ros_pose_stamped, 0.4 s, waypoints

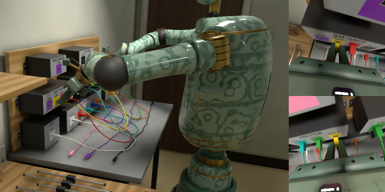R 579 -166 185, 67 0 -74, 1 -100 0, 14. L 588 174 185, 67 0 -75, -1 -100 0, 14. Base. Camera 82 1109 531, 19 -94 -29, -97 -22 7
right_pose: {position: {x: 0.5793, y: -0.1663, z: 0.1849}, orientation: {x: -0.934, y: -0.002, z: -0.357, w: 0.001}}
right_gripper: {position: 0.0137}
left_pose: {position: {x: 0.5880, y: 0.1737, z: 0.1853}, orientation: {x: 0.934, y: -0.003, z: 0.357, w: 0.000}}
left_gripper: {position: 0.0137}
base: {forward: 0.0000, left: 0.0000, turn_left: 0.000}

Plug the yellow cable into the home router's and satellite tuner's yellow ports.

right_pose: {position: {x: 0.5964, y: -0.1671, z: 0.1846}, orientation: {x: -0.929, y: -0.007, z: -0.370, w: -0.001}}
right_gripper: {position: 0.0000}
left_pose: {position: {x: 0.6054, y: 0.1736, z: 0.1849}, orientation: {x: 0.930, y: 0.001, z: 0.367, w: -0.001}}
left_gripper: {position: 0.0000}
base: {forward: -0.0001, left: 0.0000, turn_left: 0.000}
